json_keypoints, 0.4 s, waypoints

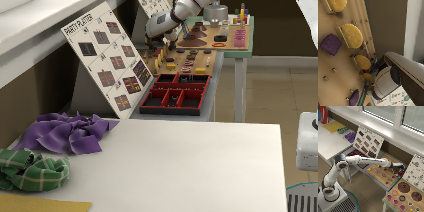R 741 -371 749, 10 -66 -74, 99 14 0, 25, tips 21 34 176, 21 98 178, 9 62 105, -14 57 94, -30 56 85. Base. Camera 168 1582 1266, 27 -89 -35, -96 -28 -4
{"arm": {"points": [729.4, -291.2, 838.1, 718.8, -373.7, 748.8, 762.9, -367.5, 748.9], "thumb": [20.8, 34.1, 176.3], "index": [21.4, 98.0, 178.3], "middle": [8.9, 61.8, 105.1], "ring": [-14.3, 57.1, 93.7], "little": [-30.2, 55.8, 84.6]}, "base": [0.0, 0.0, 0.000]}

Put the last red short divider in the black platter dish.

{"arm": {"points": [727.2, -292.0, 838.3, 718.4, -374.2, 749.0, 758.3, -368.6, 749.0], "thumb": [21.7, 35.6, 176.3], "index": [21.5, 95.0, 178.2], "middle": [8.8, 62.3, 104.7], "ring": [-14.4, 57.8, 92.8], "little": [-30.5, 55.9, 84.3]}, "base": [0.5, -0.8, 0.000]}
